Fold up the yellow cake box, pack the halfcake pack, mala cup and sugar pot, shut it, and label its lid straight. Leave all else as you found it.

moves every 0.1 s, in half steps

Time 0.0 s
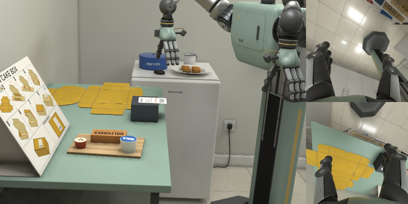C518 R516595701500600501542501409126t500425645i523574647m500574647r477574647e527501772 L610593575500600500458500591126t500576645i523426647m500426647r477426647e682498586

R500498503 L500498503
R502494501 L500492503
R502480501e498482499 L502478501e498482499
R500462503e498464499 L503462502e498464499
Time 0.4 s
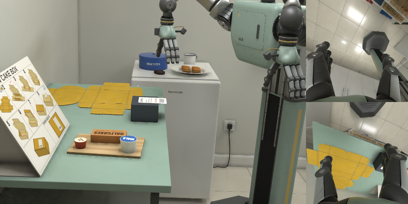C518 R516592701501600501542501409126t500425645i523574647m500574647r477574647e527500771 L610590575500600500458500591126t500576645i523426647m500426647r477426647e682497586

R502452504e500456500 L503454502e497454500
R503452502e501456498 L503452502e497456500
R502456501e500458497 L500454503e497458498
R500468503e495464496 L500468503e495462494
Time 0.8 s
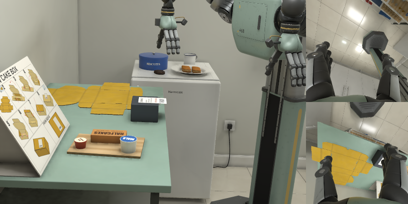C518 R516582701500600501542501409126t500425645i523574647m500574647r477574647e527490772 L610580575499600500458500591126t500576645i523426647m500426647r477426647e682487586

L502486501
hold
hold
hold
hold
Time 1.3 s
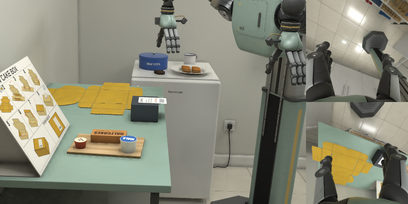C518 R516581701501600501542501409126t500425645i523574647m500574647r477574647e527488772 L610579575500600500458500591126t500576645i523426647m500426647r477426647e682485586

B500500499
R502498501 B497497491
B492491477
B487484462
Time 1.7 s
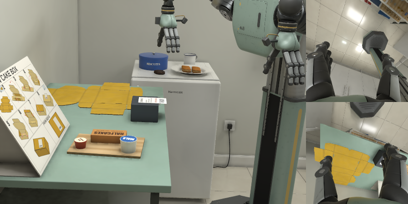C518 R516581706501600502540501408126t500425645i523574647m500574647r477574647e530488777 L607580577500600500461500592126t500576645i523426647m500426647r477426647e679485586

B482479448
B478475438
B475473433
B475473432
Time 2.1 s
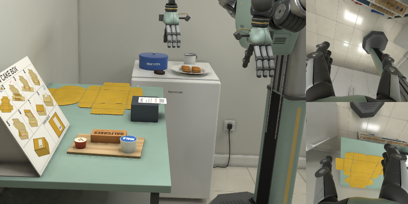C518 R523581742501600501522500403126t500425645i523574647m500574647r477574647e549488809 L589579599500600500478500598126t500576645i523426647m500426647r477426647e662484594

B477475436
B480478441
B484482452
B489487467
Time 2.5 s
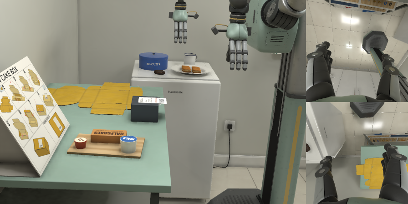C518 R536581775501600500505500400126t500425645i523574647m500574647r477574647e572488835 L575579622499600500496500600126t500576645i523426647m500426647r477426647e645484604

B494493484
hold
hold
hold
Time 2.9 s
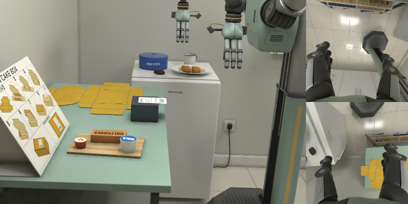C518 R538581779501600500502500400126t500425645i523574647m500574647r477574647e577488839 L573579626500600500499500600126t500576645i523426647m500426647r477426647e643484606

hold
hold
hold
hold
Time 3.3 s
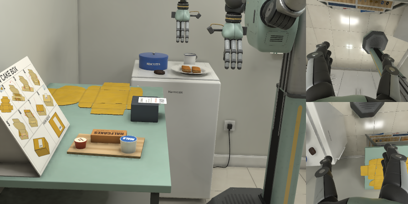C518 R538581779501600501502501400126t500425645i523574647m500574647r477574647e577488839 L574579626499600500499500600126t500576645i523426647m500426647r477426647e643485606

L498500499502496501500
L491504495504490505500
L485506496505482506500
L482506497507476508500
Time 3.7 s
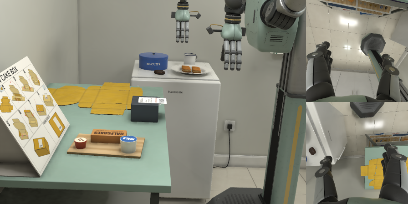C518 R538581779501600501502501400126t500425645i523574647m500574647r477574647e577488839 L571580625497600502491497600126t500576645i523426647m500426647r477426647e644487604

L475508496509470512500
L466510494512464514500e505544474
L462512493515458514500e503552470
L456516491517452513500e499556469
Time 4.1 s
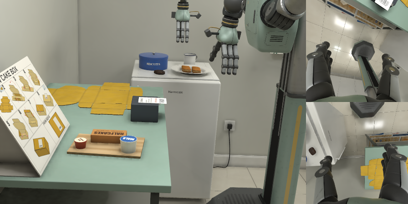C518 R538581779501600501502501400126t500425645i523574647m500574647r477574647e577488839 L564582624486599509465486593126t500576645i523426647m500426647r477426647e645495599

L450520492520446513500e499558469
L444522494525442514500e493568470
L440524496527440511500e488572470
L436526501530438510500e480576474
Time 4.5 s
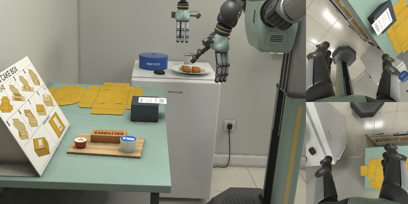C518 R538581779501600501502501400126t500425645i523574647m500574647r477574647e577488839 L551587622471594518432467565126t500576645i523426647m500426647r477426647e644509593

L430530506532434507500e474578475
L423532511536432505500e463580479
L419534516538434504500e457580484
L416534524538436499500e446576488
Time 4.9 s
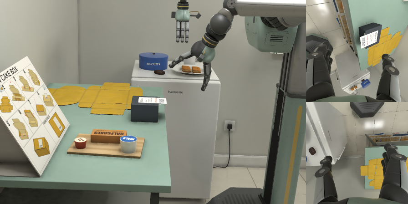C518 R538581779501600501502501400126t500425645i523574647m500574647r477574647e577488839 L533595624457587525413453514126t500576645i523426647m500426647r477426647e637527588

L414534532541436496500e436574494
L411532540541436496500e432572500
Re498498496 L408528548539436495500e424562507
L410524554539440492500e416548514
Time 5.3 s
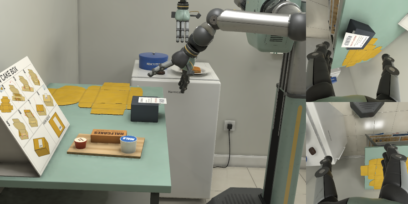C518 R538581779501600501502501400126t500425645i523574647m500574647r477574647e577487839 L514603632448580529418461459126t500576645i523426647m500426647r477426647e622542588

L406518564539442492500e407546522
L410518567536444492500e408538528
L416512566533448493500e413524531
L420504567530450493500e412512536
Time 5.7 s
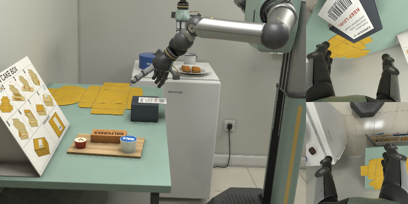C518 R538581779501600501502501400126t500425645i523574647m500574647r477574647e577487839 L493607646441576527442484420126t500576645i523426647m500426647r477426647e603549594

L426498567528454494500e414504540
L429492566525456497500e420502542
L434488563523458500500e427494542
L440484558520462500500e430486545
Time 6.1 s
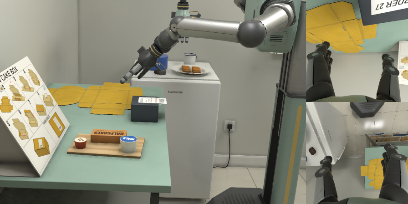C518 R538581779501600501502501400126t500425645i523574647m500574647r477574647e577487839 L476606660435573521472503404126t500576645i523426647m500426647r477426647e585549603

L445480551519466502500e437484545
L451478548516468505500e443482544
L457476543514472505500e450480542
L465476536514476505500e458476538
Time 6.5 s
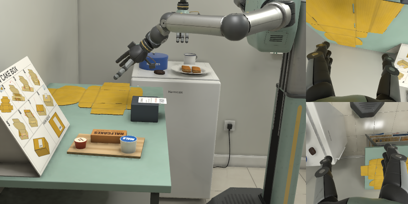C518 R538581779501600501502501400126t500425645i523574647m500574647r477574647e577487839 L464601670429569514496516401126t500576645i523426647m500426647r477426647e573545612

L470476530511478506500e463476535
L475478526508482506500e470486530
L480480520506486505500e476490524
L487486513505490504500e483492519
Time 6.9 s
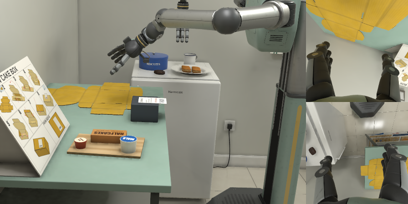C518 R538581779501600501502501400126t500425645i523574647m500574647r477574647e577487839 L458597676425566508509523403126t500576645i523426647m500426647r477426647e567541618

R503500500 L493490510505494504500e489492511
L498494503
hold
hold
hold
